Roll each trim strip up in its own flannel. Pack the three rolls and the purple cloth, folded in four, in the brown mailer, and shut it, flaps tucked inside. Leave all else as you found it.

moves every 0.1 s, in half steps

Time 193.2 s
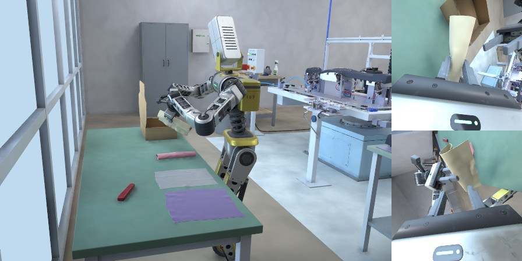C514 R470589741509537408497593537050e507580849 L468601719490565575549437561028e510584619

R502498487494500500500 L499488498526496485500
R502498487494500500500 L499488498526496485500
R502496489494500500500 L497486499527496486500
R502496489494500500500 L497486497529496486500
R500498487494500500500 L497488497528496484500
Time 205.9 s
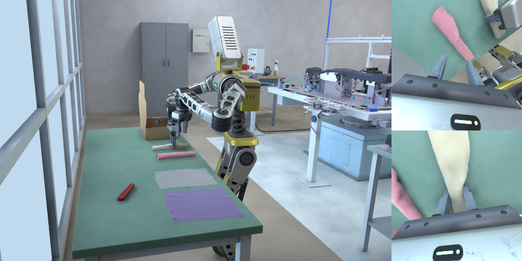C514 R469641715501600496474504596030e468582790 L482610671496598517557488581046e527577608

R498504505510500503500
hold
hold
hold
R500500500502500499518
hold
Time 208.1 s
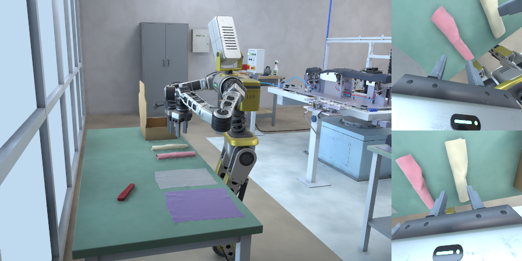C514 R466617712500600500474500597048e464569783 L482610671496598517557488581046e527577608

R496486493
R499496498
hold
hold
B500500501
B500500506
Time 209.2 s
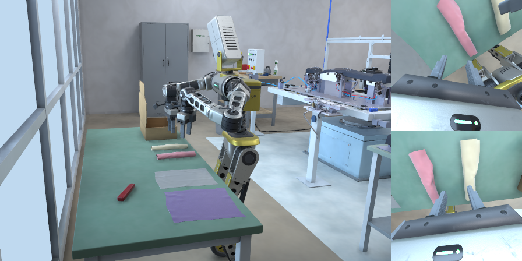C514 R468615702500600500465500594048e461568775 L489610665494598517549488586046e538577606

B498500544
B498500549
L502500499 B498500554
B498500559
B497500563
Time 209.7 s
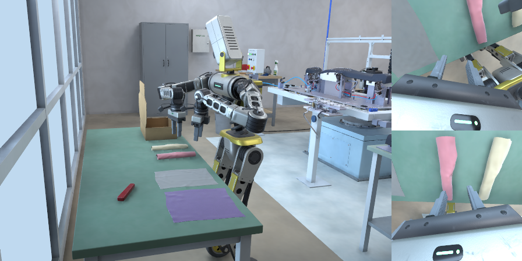C514 R477615685500600500447500585048e455568756 L505610653491598516531488594046e564577605

R502500499 B497500567
B497500572
B497499575
B497499578
B497500580
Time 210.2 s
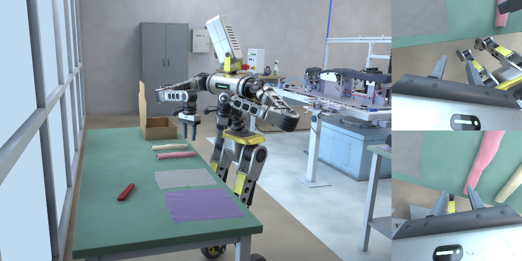C514 R494615666500600500426500567048e454568728 L530610643487598512504488599046e599577613

L502500499 B496500582
B496500584
B496500585
B497500585
B497499585
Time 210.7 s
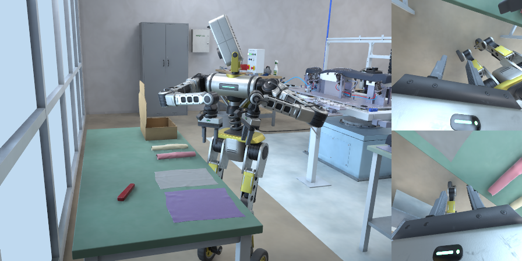C514 R520615651500600500408500540048e462568697 L562610640484598508472488595046e637576633

B497499585
B496500583
B496500582
B497500580
B497500577
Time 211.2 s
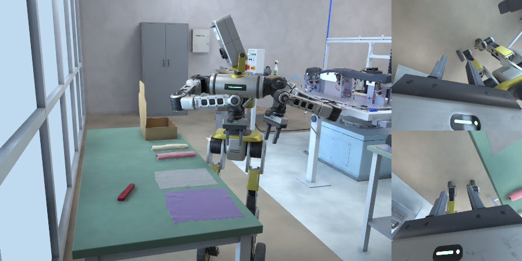C514 R549615644500600500400500510048e479568671 L591610647482598502445488582046e665576664

B497500574
B497500571
B497500567
B498500563
B498499558
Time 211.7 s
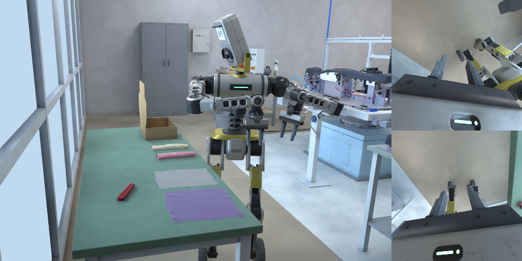C514 R572615646500600500401500484048e499568654 L613610659482598498425488566046e681576695

L499500498 B498499553
B498500548
B498500542
L500500500 B498500536
B499500530
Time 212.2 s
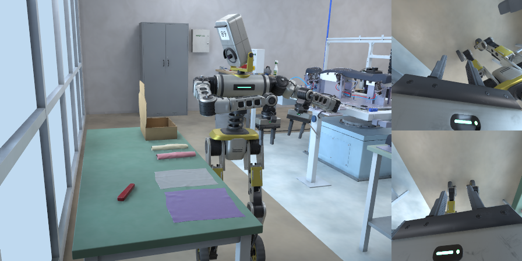C514 R587615650500600500405500468048e514568645 L625610670483598495416488553046e686577717

R497500499 B499500524
L499500498 B499500518
B500500512
hold
B503500501
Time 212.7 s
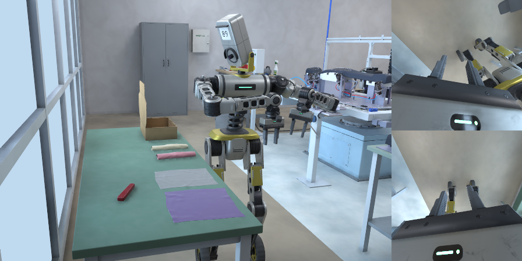C514 R591615651500600500407500464048e520568643 L628610673483598494413488548046e687577725

B510500500
B519500500
B527500500
B534500500
B541500500
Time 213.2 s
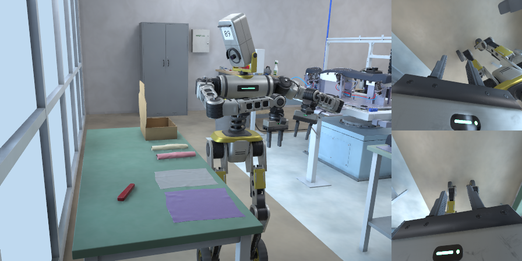C514 R594615639500600500407500464048e522568632 L631610660483598494413488549046e689577714

B548500500
B554500500
L499502498 B558500500
B562500500
B566500500
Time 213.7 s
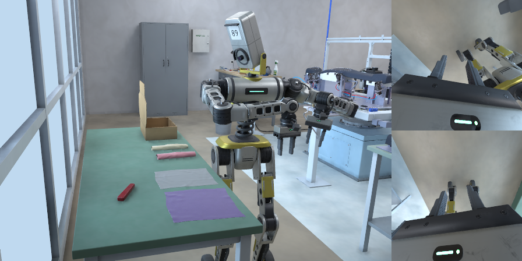C514 R600615608500600500407500464048e528568603 L637610629483598494413488548046e695577685

B569500500
B570500500
B571500501
B571500501
B570500500
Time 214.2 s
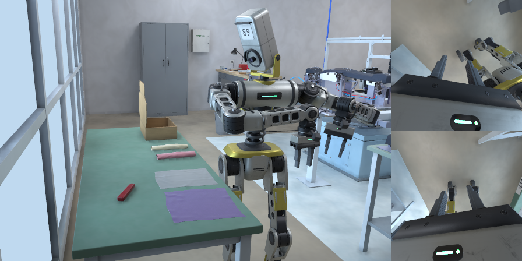C514 R608615570500600500407500464048e536568566 L645610592483598494413488548046e703577647

B568500500
B564500500
B560500500
B556500500
B551500500
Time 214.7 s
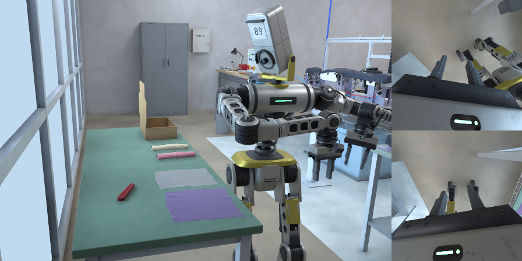C514 R615615538500600500407500464048e543568532 L652610559483598494413488548046e710577614

B545500500
B538500500
B531500500
B523500500
B516500500
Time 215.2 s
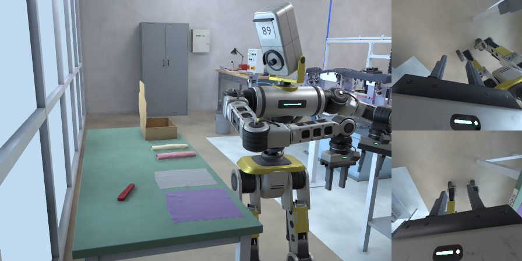C514 R619615521500600501407500464048e547568513 L656610542483598494413488548046e714577595

B508500500
hold
hold
hold
hold
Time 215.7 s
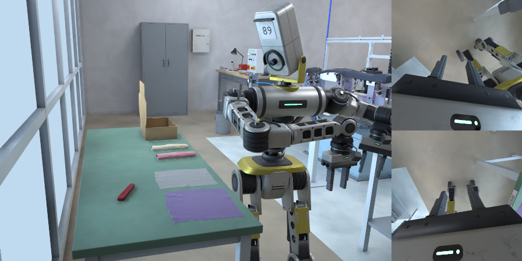C514 R619615520500600500407500464048e548568511 L656610541483598494413488548046e715577593

hold
B500500498
B500500494
B500500489
B500500483
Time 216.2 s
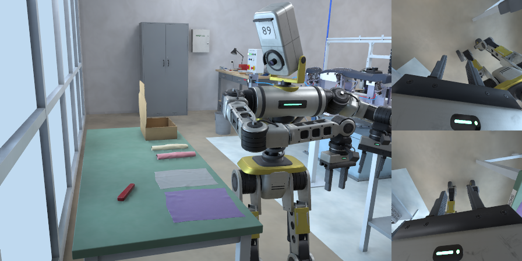C514 R617615519500600500406500466048e546568512 L655610540483598495414488550046e714577591

B500500477
B500500471
B500500466
B500500462
R498500501 L497500499 B500500457
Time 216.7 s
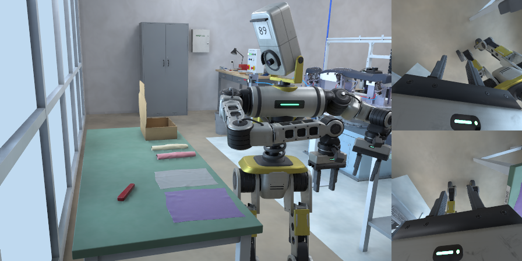C514 R606615516500600500402500478048e536568517 L646610532482598497421488561046e712577577

B500500452
B500500447
B500500443
R500500500 B500500439
B500500435
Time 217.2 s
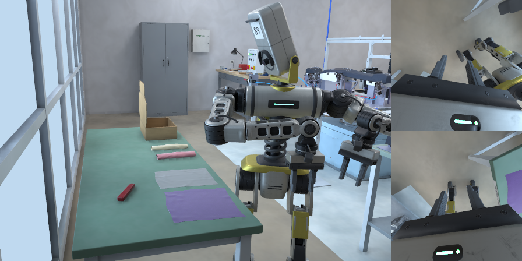C514 R586615515500600500400500499048e518568530 L628610521482598501436488576046e703577552

B500500431
B500500428
B500500425
B500500422
B500500420
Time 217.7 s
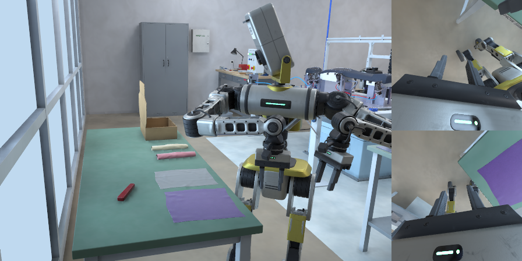C514 R560615519500600500404500527048e500568552 L603610513483598506460488591046e683577523

R498500501 B500500419
B500500417
B500500415
B500500414
B500500414
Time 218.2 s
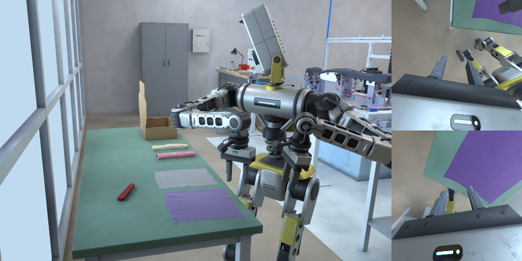C514 R534615532500600500417500556048e487568582 L572610514486598511490488599046e652577497

B500500414
B500500414
B500500415
B500500416
B500500417
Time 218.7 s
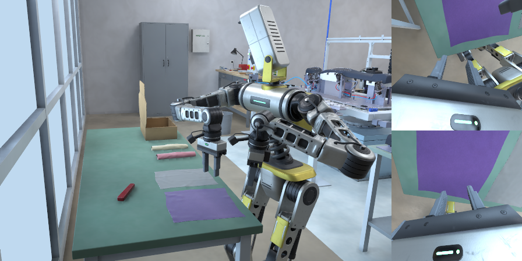C514 R513615553500600500439500579048e484568616 L543610523490598515522488597046e613577483

B500500418
B500500420
B500500423
B500500426
B500500428
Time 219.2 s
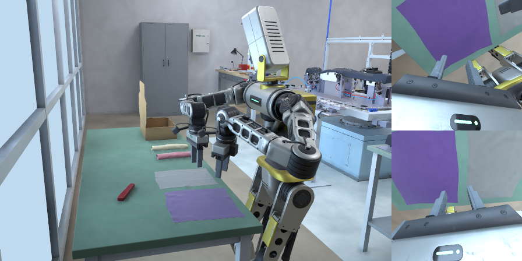C514 R500615578500600500465500594048e491568646 L521610540495598517549488586046e576577481

B500500431
B500500435
B500500439
R499500498 B500500443
B500500448
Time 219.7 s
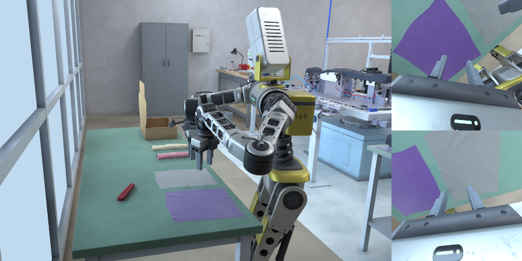C514 R496615599500600500487500599048e503568668 L507610558499598518568488572046e546577487

B500500453
B500500457
B500500462
B500500467
B500500472
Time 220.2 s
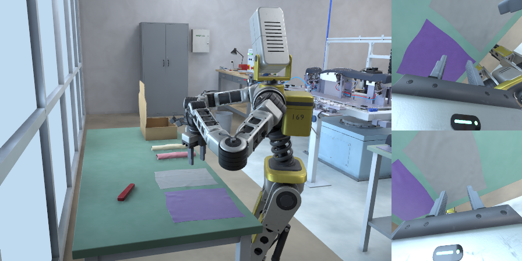C514 R495615612500600500502500600048e514568681 L501610570501598518578488562046e527577495

L499500498 B500500477
R501500497 B500500483
L501500497 B500500489
B500500495
hold
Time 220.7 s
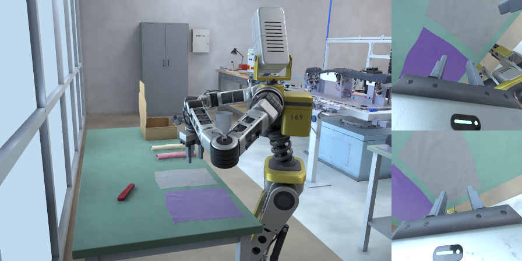C514 R496615616500600500507500600048e518568684 L499610574502598518581488558046e521577499

hold
R503502508500506500493 L487504498498504501509
R504504518500514500500 L473506496498510501500
R505506528499522498493 L456510496498516501500
R507508533497528499500 L445512494497520503500
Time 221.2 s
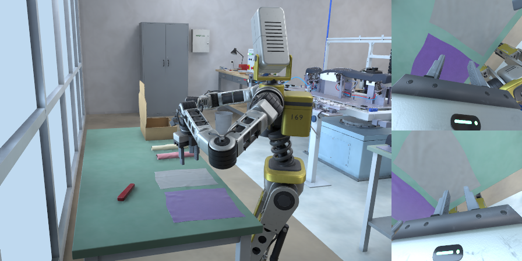C514 R497616621501600499519500598034e519569688 L492612573503599516585489551055e520578500

R510510535497530499494 L440514493495520504500
R509510537499530498500 L440514493495520504500
R509510537499530496500 L439514494495522504500
R508510535499530496500 L438514492495522504500
R508510535499532498500 L440514493495520504500
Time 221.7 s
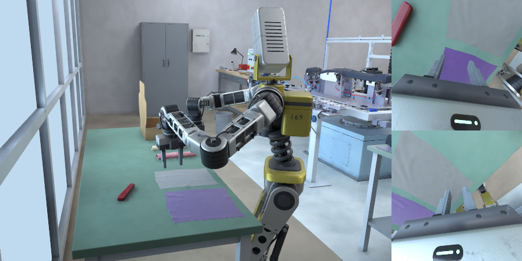C514 R499619630502600497546501589028e524572697 L476616571503599511594493533055e514580506

R509508537497530499500 L440514493497520503500
R509508537497530499500 L440514493496520501500
R509510537499530498500 L438514492495522504500
R508510535499530498500 L439512494495522504500
R508508535499530498500 L440512493495520504500
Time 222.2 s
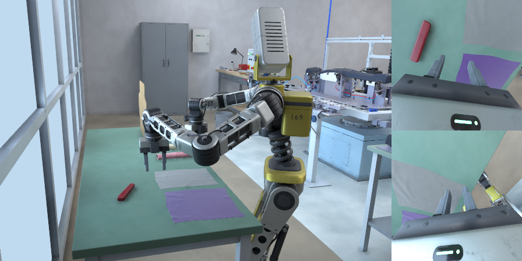C514 R502621640502600495569502572028e531574707 L459619569503600507599496514055e508580514

R509508537499530498500 L440514493495520504500
R509510537499530498500 L438514492495522504500
R508510535497530499500 L438512492497522503500
R508510535497530497500 L439514494497520503500
R509510537499532496500 L439514494495520504500
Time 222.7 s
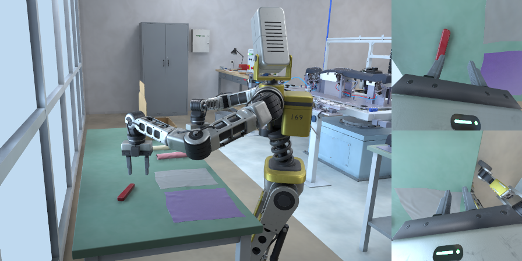C514 R504624650503600493587501549028e538575715 L443623567502600503600498494055e501579523

R508508535499530498500 L440514493495520504500
R508506529500524500500 L452510495497516503500
R505506520499516498500 L467506497497512503500
R501502510499508498500 L482504498
R501500504 L493502498501502502500
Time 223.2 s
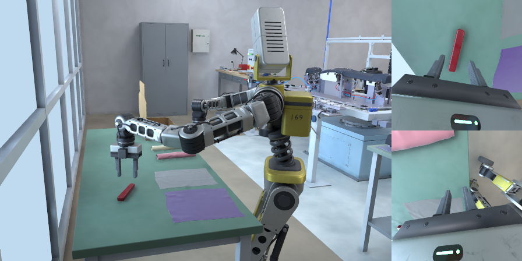C514 R505625656503600492594500534028e544576720 L433625565500600500599500483055e497576531

hold
L500500500
L500502500500500500493
L499512498
L500526494500500500497
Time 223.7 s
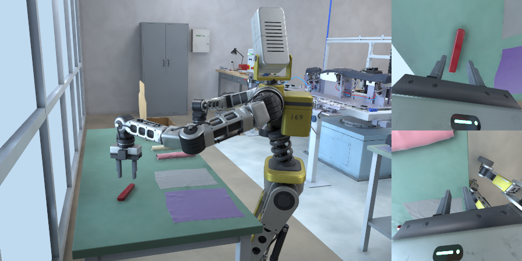C514 R505625656503600492594500534028e544576720 L433627565500600500598500483045e497577531

L499540492500498500500
L499546492
L501544496
L500536500
L501530502
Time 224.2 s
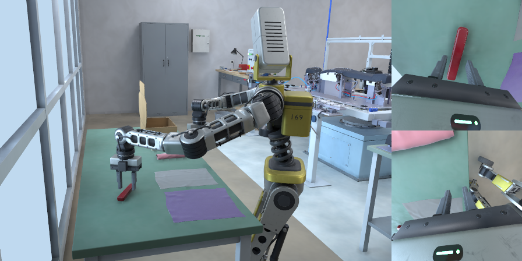C514 R505625656503600492594500534028e544576720 L433638564500600500599500483045e498581532

L500526500
L499518498
L500510500
L500504500
hold
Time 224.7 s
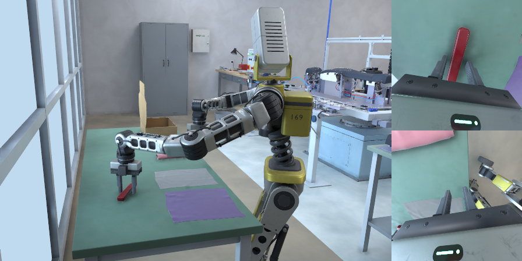C514 R505625656503600492594500534028e544576720 L433641564500600500599500483045e498582533

hold
L500500500498500501460
L500500500498500501460
L500500500500500500463
hold
hold
L500500500
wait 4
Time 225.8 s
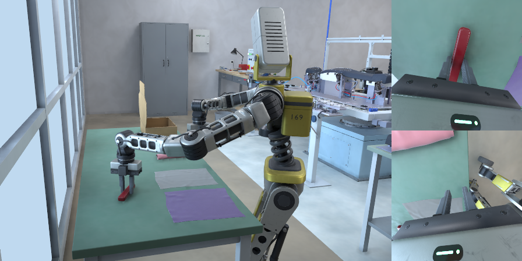C514 R505625656503600492594500534028e544576720 L433641564500600499599500483025e498582533

L503478503
L508456506
R500500500 L517448511503496501500
L529454522502492499500
L545462533500490500500e507494477
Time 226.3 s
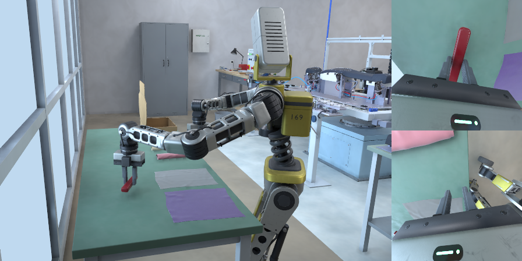C514 R505625656503600492594500534028e544576720 L437632566500600500599501486025e499580529

L559472543500488500500
L570480550500488500500
L579484557501488497500
L585486562501486497500
L585490564499486498500
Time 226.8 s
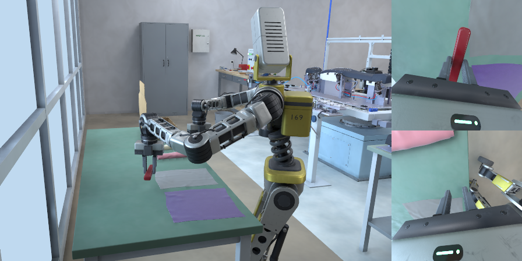C514 R505625656503600492594500534028e544576720 L456626580499600500600501498025e502583525

L583494562499486498500
L581498559501486497500e498504511
L578502556502486499500e494498513
L575508552500486500500e490494514
L573516551500486500500e493506522
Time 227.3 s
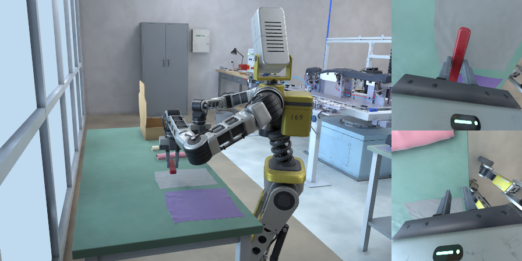C514 R505625656503600492594500534028e544576720 L478626596499600500599501511025e501585529

L572520549501486497500e500520530
L574524549501486497500e502526535
L571528547500486500500e495512534
L560526539500488500500e495508529
L541518528500490500500
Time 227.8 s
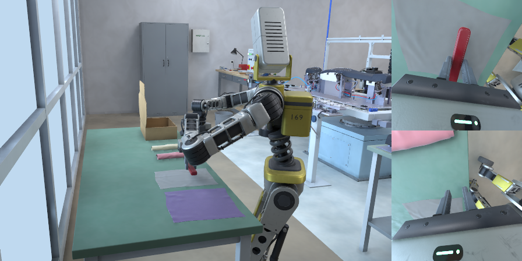C514 R505625656503600492594500534028e544576720 L496632608499600500597501524025e500589537

L522510514
L508504504
hold
hold
L500506500
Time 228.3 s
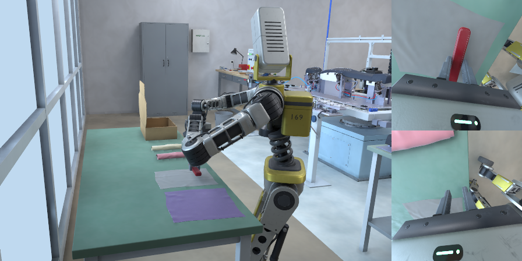C514 R505625656503600492594500534028e544576720 L499634610499600500597501526025e501590539

L500512500
L501518502
L501522502
L501520502
L500516500
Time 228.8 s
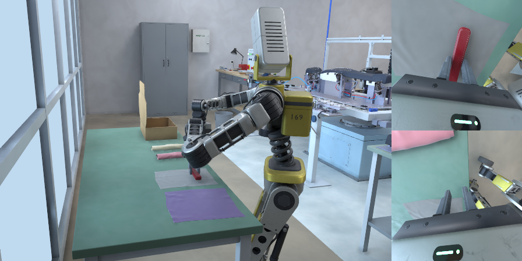C514 R505625656503600492594500534028e544576720 L499639611499600500597501526025e502592539

L500514500
L500510500499500498500
L500506500
hold
L500502500
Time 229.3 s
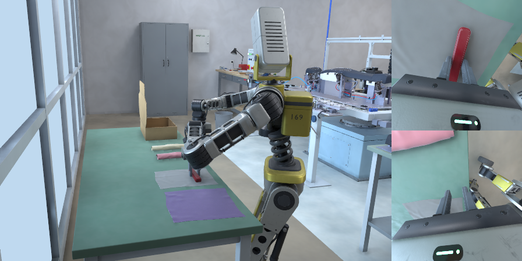C514 R505625656503600492594500534028e544576720 L499641610500600500597500526025e502593539

hold
hold
hold
L500500500500500500517
hold
hold
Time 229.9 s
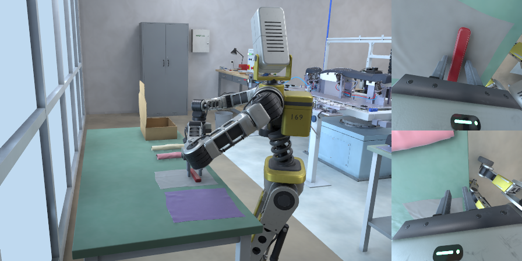C514 R505625656503600492594500534028e544576720 L499641610500600500597500526042e502593539

hold
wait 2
L501486497
L501474496
L501470496
L503472497
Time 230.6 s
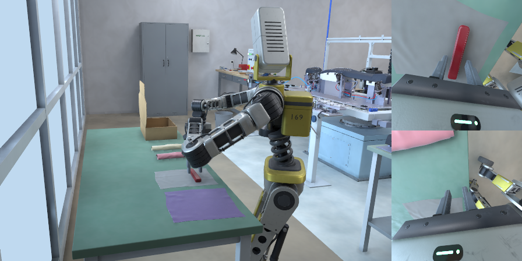C514 R505625656503600492594500534028e544576720 L500636610500600500597500526042e502591538

L502482499503500501500
hold
L500500500500500500500
hold
R499502498 L501500497500500500486
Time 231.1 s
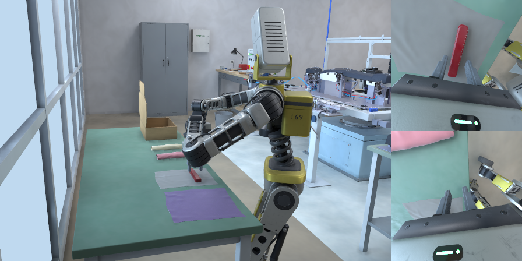C514 R505625656503600492594500534028e544576720 L500635610500600501597500526042e501591538

R501506491500502500500 L506498492
R504510482 L513496483504500501500
R507516470498504501500 L523494475507500502500
R508522461 L529494469507500502500
R508526457500504500500 L533496467507500502500
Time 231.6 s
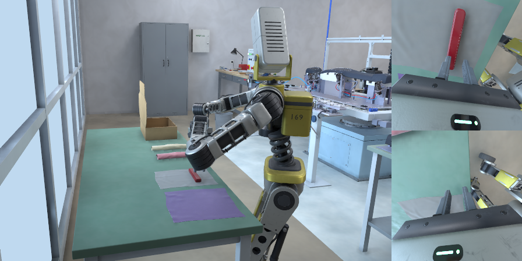C514 R507629649502600491595501532028e542578717 L505633604498600505597500526028e504591531

R507526458500506500500 L534498469509500501500
R508524457 L533502474
R508524457498504501500 L535506478504500501500
R507524459498506501500 L537516479
R508524461 L535522479
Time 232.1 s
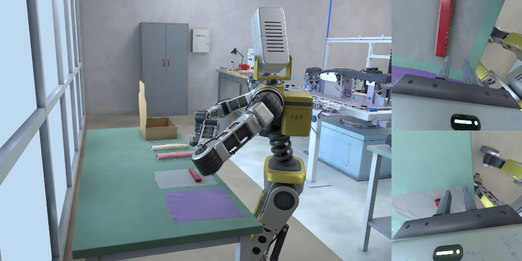C514 R509636637502600490596501527028e537584709 L515635597497599510597500526028e510592521

R505520466500504500500 L529522486
R504514475 L523518492
R502508489 L511510496
R501502496497500499500 L504504499
hold
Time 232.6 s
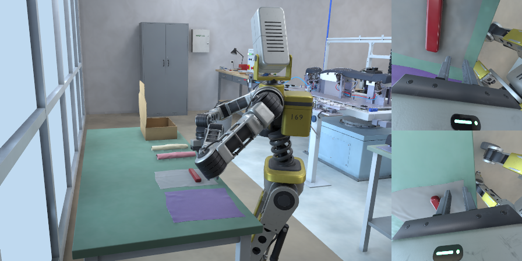C514 R509639633502599489597500526028e536587705 L519639595497599510597500526028e512593519

R500500500500500500500
L500500500
R500502500 L500502500
R501504502 L500506500
R501508502 L500508500
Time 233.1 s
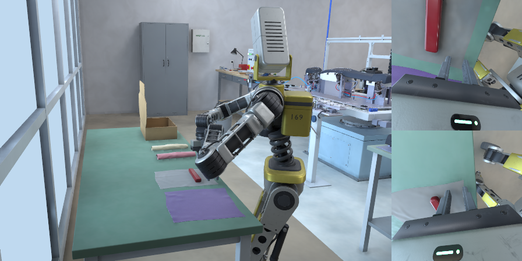C514 R510639633502599490597500526028e536587705 L519640595498599510597500526028e513593519

R500510500 L500510500
R498510501 L500512500
R498510501 L500512500
R500508500 L500508500
R500506500 L500506500
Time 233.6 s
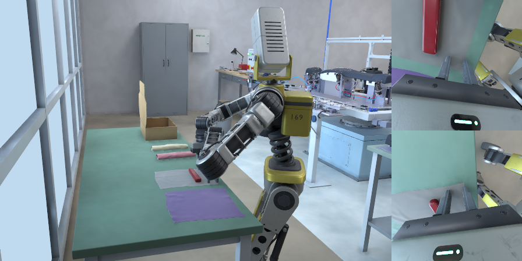C514 R509642633502599490597500526028e536588705 L519642595498599510597500526028e513594518

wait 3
R500502500 L500502500
R500506500 L500504500
R500510500 L500506500
R500512500
hold
L500508500
R500510500
hold
hold
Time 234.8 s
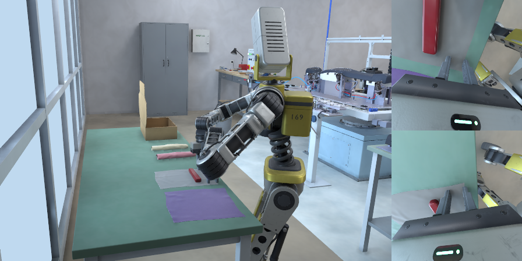C514 R509642633502599490597501526028e536588705 L519642595497599510597500526028e513594518

R500510500500500500493 L500508500500500500493
L500506500
L500506500499500498493
R502510499499500498493 L500506500499500498493
L499506498500500500493
